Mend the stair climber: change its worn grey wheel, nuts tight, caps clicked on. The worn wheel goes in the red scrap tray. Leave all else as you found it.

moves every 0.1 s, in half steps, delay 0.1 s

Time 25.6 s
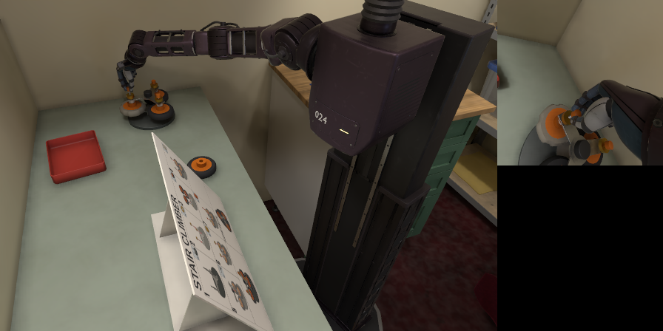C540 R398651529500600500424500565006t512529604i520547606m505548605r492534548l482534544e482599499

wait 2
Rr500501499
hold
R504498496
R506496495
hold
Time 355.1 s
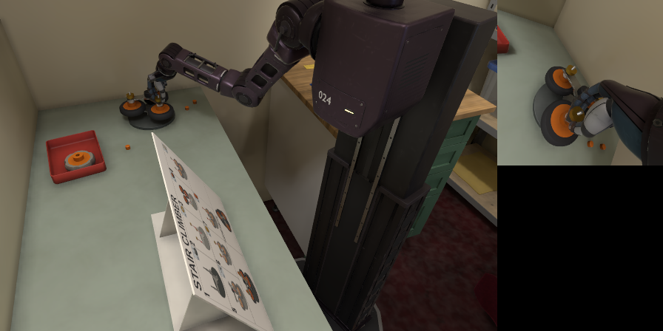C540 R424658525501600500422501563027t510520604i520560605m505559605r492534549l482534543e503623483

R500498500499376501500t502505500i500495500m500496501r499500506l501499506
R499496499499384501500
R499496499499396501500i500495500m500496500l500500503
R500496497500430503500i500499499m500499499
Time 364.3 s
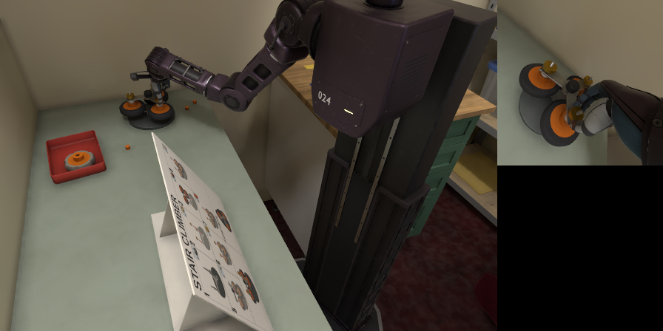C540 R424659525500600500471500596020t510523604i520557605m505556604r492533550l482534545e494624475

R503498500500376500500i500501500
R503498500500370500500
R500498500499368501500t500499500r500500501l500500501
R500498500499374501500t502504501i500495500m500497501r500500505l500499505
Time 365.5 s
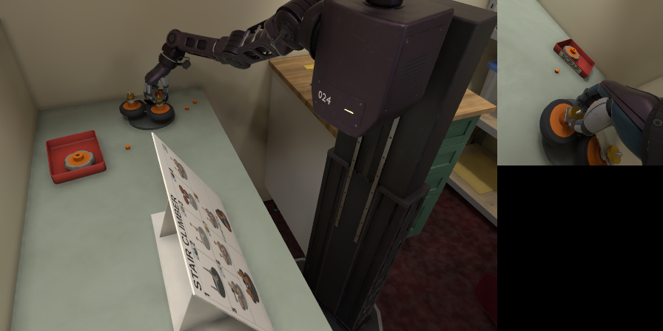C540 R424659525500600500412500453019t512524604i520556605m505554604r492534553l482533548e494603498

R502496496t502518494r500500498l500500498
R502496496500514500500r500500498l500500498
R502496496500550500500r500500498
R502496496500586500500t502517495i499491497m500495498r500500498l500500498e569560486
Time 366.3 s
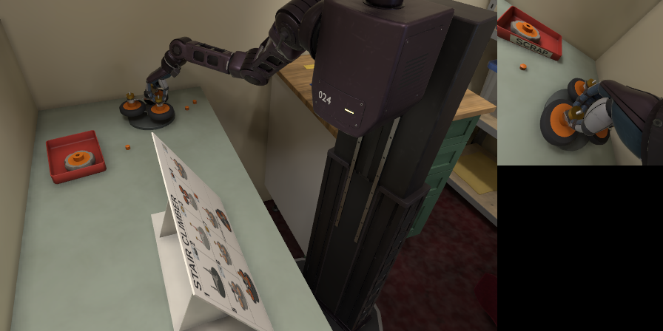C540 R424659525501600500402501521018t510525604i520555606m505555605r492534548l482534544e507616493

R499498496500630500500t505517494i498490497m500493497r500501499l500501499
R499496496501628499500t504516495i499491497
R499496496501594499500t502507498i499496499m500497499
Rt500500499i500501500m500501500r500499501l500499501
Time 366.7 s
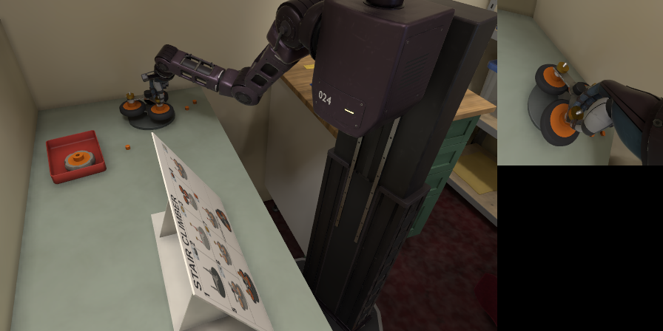C540 R424659525499600499455501589018t510524604i520555605m505554605r492535547l482535543e498623480

R501496499501476499500t501498500i500503500m500502500
R501498499501418499500t502496500i500505500m500504500
R503500500501384499500i500505500m500504500
R503500500499372499500i500502500
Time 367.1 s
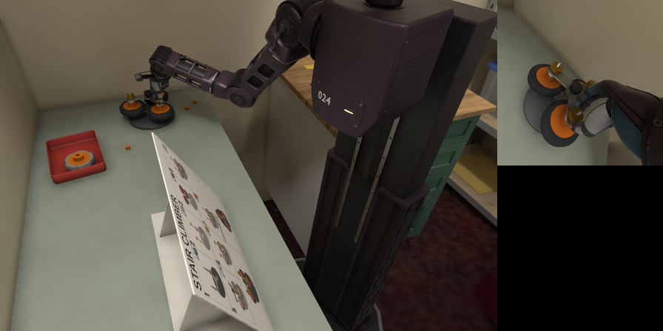C540 R424658525500600500450500587024t510521604i520558605m505558605r492534548l482534544e499623480

R503498500497372500500t501498500m500501500r500500501l500500501
R501498499499376501500t502501500m500499500r500500505l501499503
R500498500499382501500t502505500i500495500m500495500r500500507l501499506e470440544
R499498499499388501500
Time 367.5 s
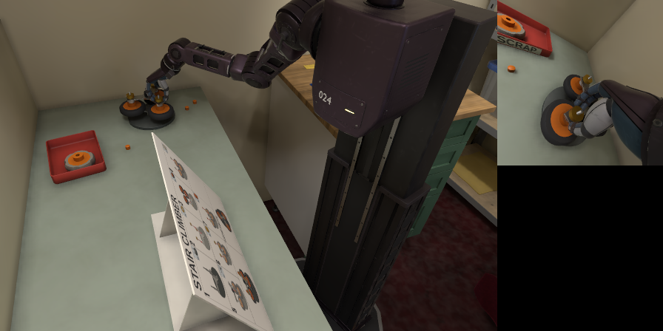C540 R424659525501600500402501517029t511519604i520560605m505560605r492534550l482534545e507615495

R497498497499402501500i499495500m500495500r500500503e419428518
R500496497499440501500t501504499i499498499m500499499
R501496499500488500500t501514496i499495498m500496498r500500498l500500499
R503498497500542500500t502523492i499491497m500491496l500500498
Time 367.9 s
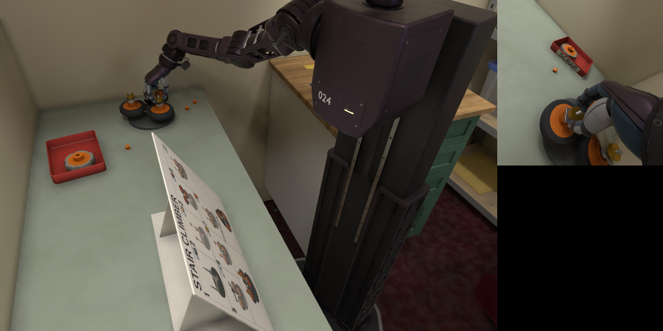C540 R423659525500600500411500455021t512522604i520556605m505555605r492534555l482533550e495603499

R504496496500582500500t502523491i499489497r500500497
R503496494501604501500t503523492i498488497m499491497l501500498
R500496494501612501500t505522492m499489496r500500498l501500498
R500496494501616501500r500500498
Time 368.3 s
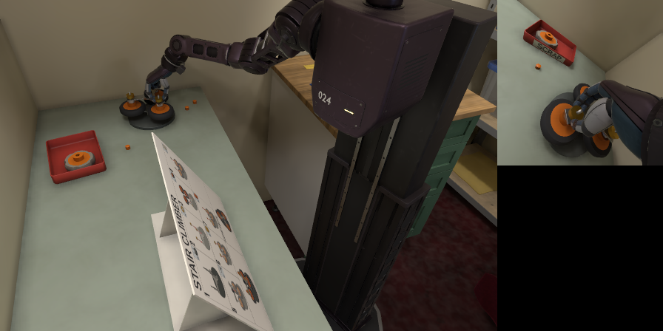C540 R424659525501600500400501498017t509526603i521556605m505555605r492534552l482533548e507610499

R499498496500624500500t508521492i498488496r500500498l500500498e481552441
R500496497501612501500
R500496497503582500500t511522492m499488495r500500498l500500498
R499496496501554499500
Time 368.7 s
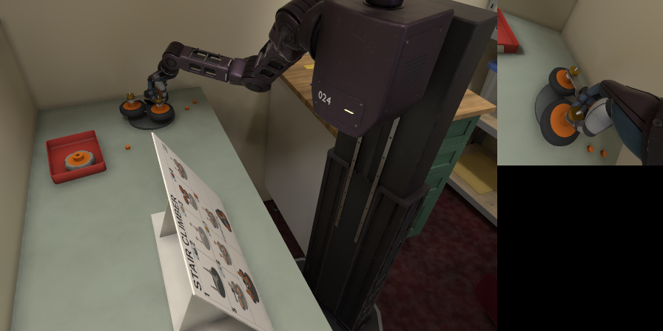C540 R424659525500600499429501570016t505526603i521555605m505554605r492534550l482533545e506619490

R496496493501542499500t513518494m500495498r500501498l500501499
R495496491500540500500t514515495m501497499l500501499
R493496493500538500500t508512496i498492497m501498499
R490492495500538500500t508510498i498491498m500497500r500501499l500501499e444512437
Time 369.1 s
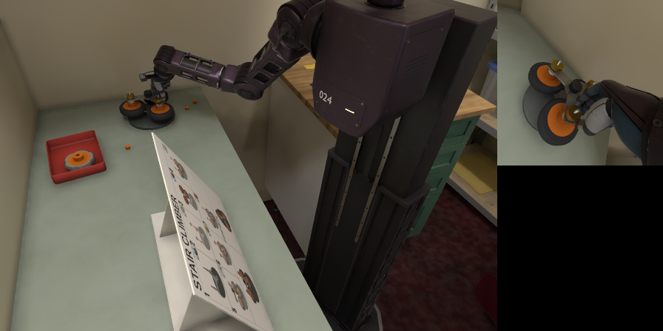C540 R425659526499600500456500590011t506528603i521555605m505550603r492534548l482534544e501621484

R493496493501528499500t508507499i499493499m500499500e441518421
Rt509506500m500500501e461510446
Rt510503500i499495499r499501500
Rt510501501i499495499m500501501l500500501
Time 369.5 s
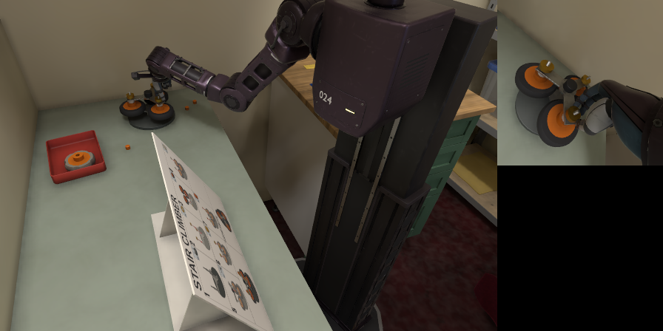C540 R425658526499600500474500597010t503530602i521555606m505550604r492535547l482535543e493624473

R493500490499500499500t510500501i499496499r500500502l500499502
Rt510500501r500499503
Rt510499501m500501500r500499503l501499502
Ri499496499
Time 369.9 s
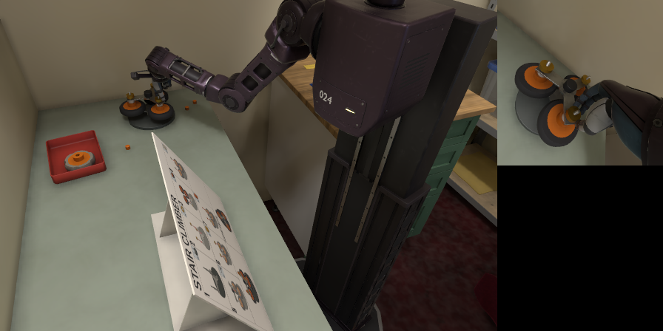C540 R425658525500600500475500597014t504526603i520556606m505551605r492535549l482534544e492624473

Rt505500500i500499499m501503500r500500502l501500503
Rt504496500i500503499m501507500r500500503l500499503
Rt504493500i500505500m501508500l500499503
R499496496500486500500i499506500m500506500l500499502
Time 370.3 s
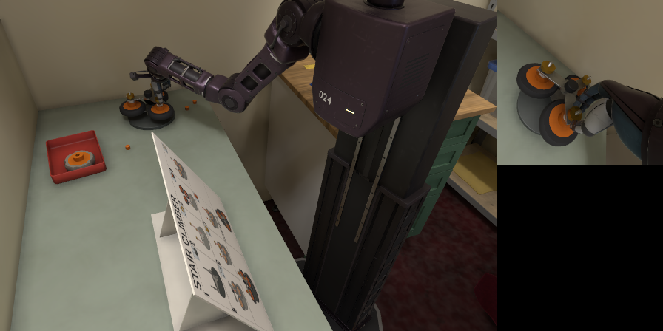C540 R424658525499600500475500597023t510522604i520557605m505557605r492535552l482533547e492624473

R501484499500450500500i500503500r500500502
R503470500500428500500t500499500i500501500l500500501
R503464500500446500500
R506462503r500499501
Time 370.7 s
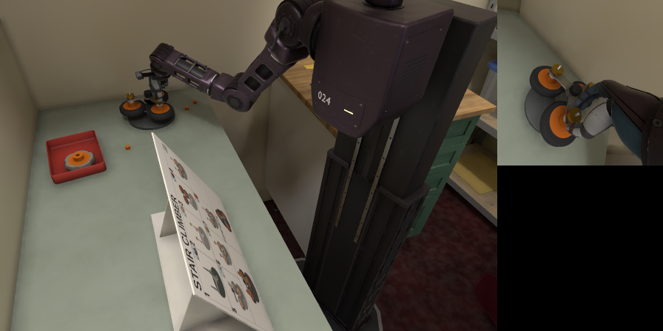C540 R424656525500600500449500586033t513517604i520562605m505562605r492535555l482532549e497625477

R515464519
R528472539t500503500i500497500m500497500
R547500563t500508499i499496499m500496499r500500499
R560530580500502500500t500504500i500496500m500495500r500500499
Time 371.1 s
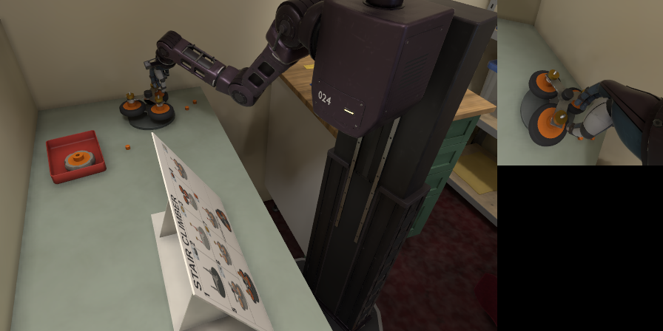C540 R426649529500600500441500581032t513517604i520561605m505562605r492534556l482532550e500623481

R565552585t500508499i500496500m500496499
R562562582t500498500i500500501m500499500
R559568579501502499500t500504499i500497499m500497499
R554570573t500497501i501500500m500500501r500500501
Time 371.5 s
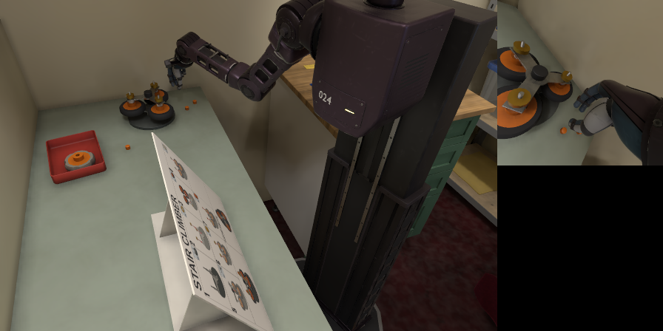C540 R438658545500600499442501581020t513524604i520557605m505557605r492534555l482532550e506622486

R544564560t500498501i500501500
R534554542i500501501
R522542526
R512530513
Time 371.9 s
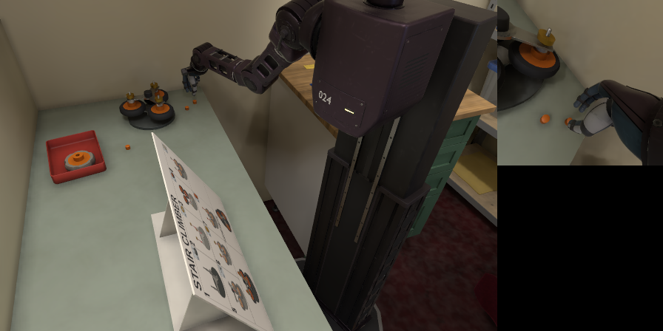C540 R448671558500600499443501582023t513522605i520557605m505557605r492534556l482533550e508618491

R506516503
R501504499
hold
hold
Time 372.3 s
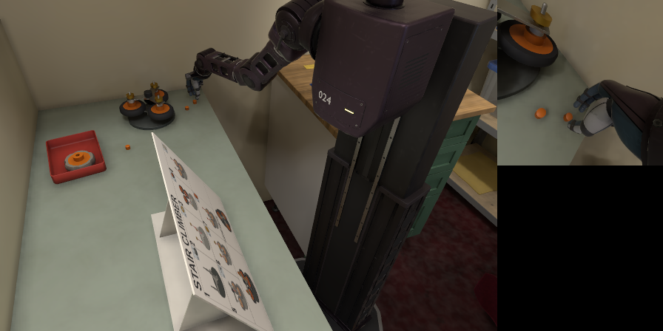C540 R449675560500600500443500582023t513521605i520557606m505557606r492534556l482533550e507617492

hold
hold
R499496496
hold
R499498496
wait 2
R500510497
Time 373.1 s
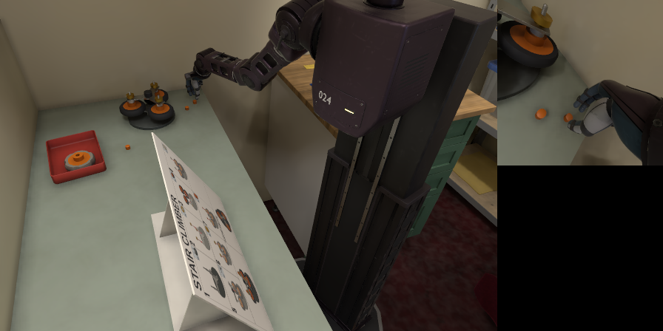C540 R449675560500600500443500582023t513521605i520557606m505557606r492534556l482533550e507617492

R500522497
R500526497
R502520496t500506500i500493500m500494500
R502514496
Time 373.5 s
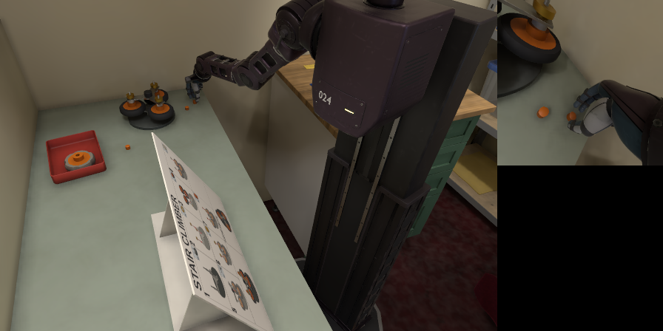C540 R449679560500600500443500582023t513521605i520557606m505557606r492534556l482533550e505616492

R502508496t500506500i500492500m500494500
Rt500505500i500495500m500494500
Rt500503500i500496499
R500498497t500505498i499496498m500498498r500500499
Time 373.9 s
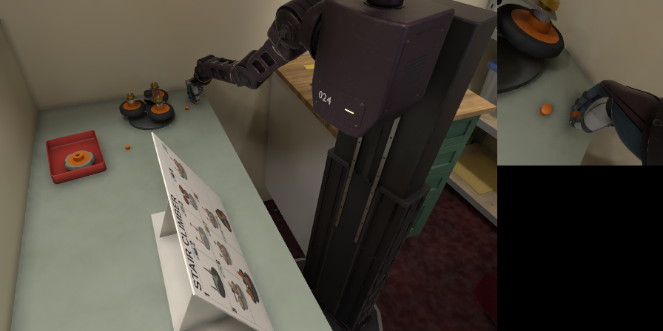C540 R449681560500600500443500582010t513527605i520549606m505550606r492534556l482533550e504616492

R500498497t501511496i499494497m500497497r500500498l501501498
R500494497t502515494i498493497m499495496r500500497
R499486496l501500498
R500474494500496500500t501513496i498493498m500494498r500500498l500500498
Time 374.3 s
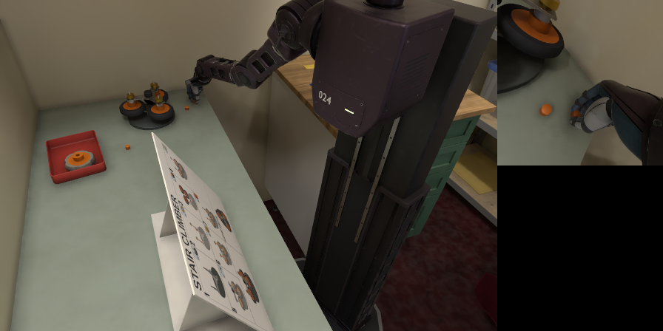C540 R449681560500600500443500582007t513529604i520548605m505549605r492534554l482533548e504616492

R498462491500490500500t501512496r500500498l500500498
R492448483500484500500r500500498l500500498
R481434471500480500500
R468426453500476500500r500500498l500501498
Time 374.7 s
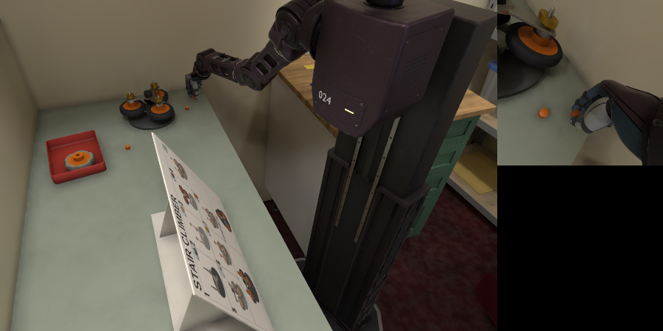C540 R448674559500600500438500578007t513529604i520548606m506549605r492534551l482533546e508617492

R459424437500474500500
R449430424499474501500
R445440420499474501500r500501498l500501499
R438448415500476500500
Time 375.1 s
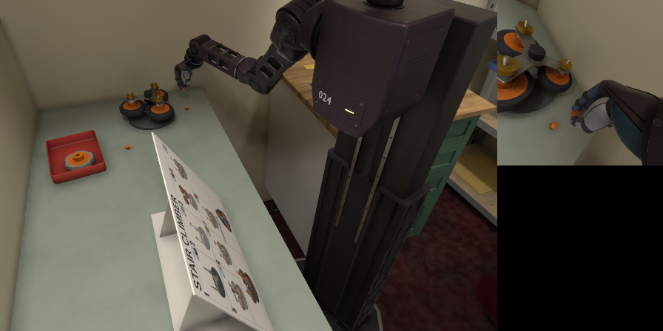C540 R441659548500600500426500567007t513529604i520548606m506549605r492534549l482534544e511619491

R438458413499478499500
R444468421497482500500
R453478434499486501500
R467490452499490501500t502512496m499493497r500501499l500500499
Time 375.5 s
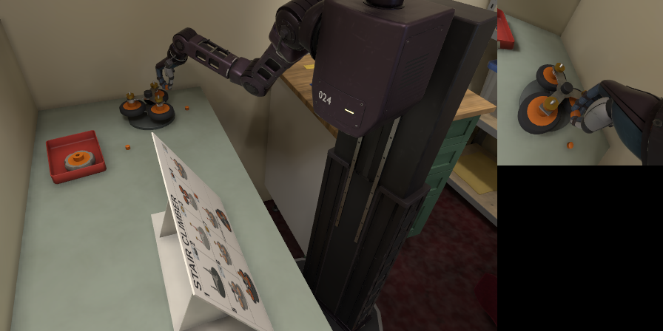C540 R429651532500600500416500555007t513529604i520548606m506549605r492534548l482535543e507620489

R480498467500492500500
R488500481
hold
hold
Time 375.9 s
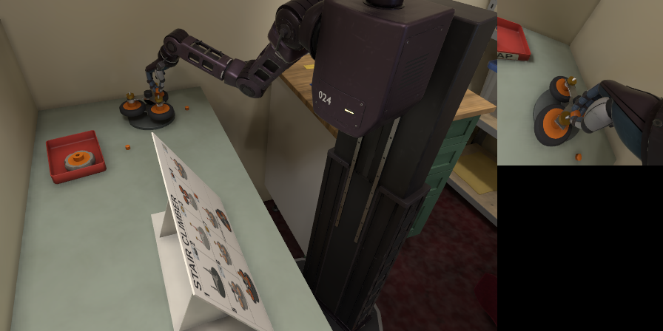C540 R424650525500600500413500550007t513529604i520548606m505549605r492535547l482535542e504620487

hold
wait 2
R504500499
hold
hold
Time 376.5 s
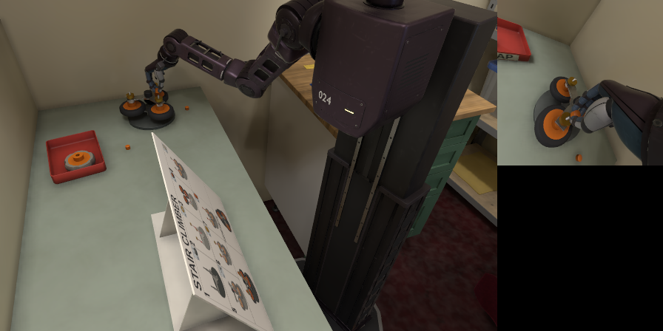C540 R424650525500600500413500550007t513529604i520548606m505549605r492535547l482535542e504620487

hold
R499504496
R496510496
R499514496
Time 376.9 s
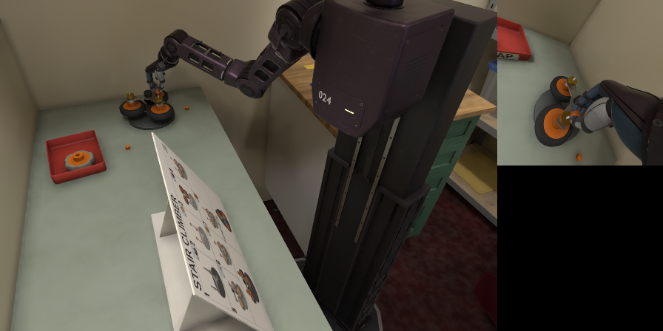C540 R424651525500600500413500550007t513529604i520548606m505549605r492535547l482535542e504621487

R500512497
R500510497
R500508497
R500506497t500512496i499492497m500495497r499501500
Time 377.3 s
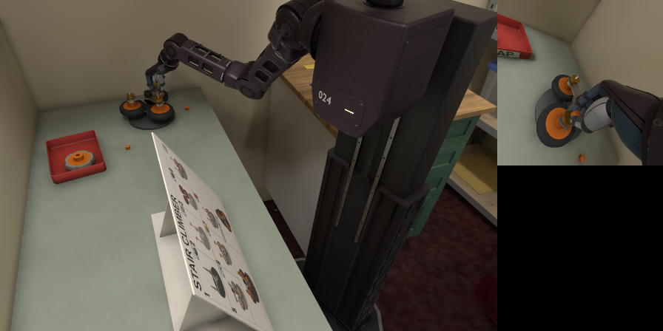C540 R423653525500600500413500550007t513529604i520548606m505548605r492535547l482535542e504621486

hold
hold
hold
R501504499t502518493i497491496m500492496
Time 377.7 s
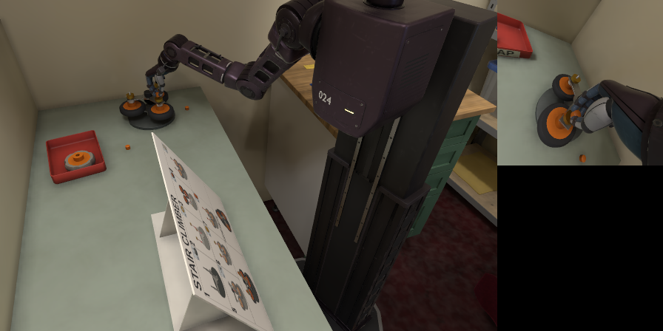C540 R423654525500600500413500550006t512529604i521547605m505549605r491536547l481535542e504621486

R501508499t502520492i497489496m500491496
R501514499t503521492
R500514497
R500514497
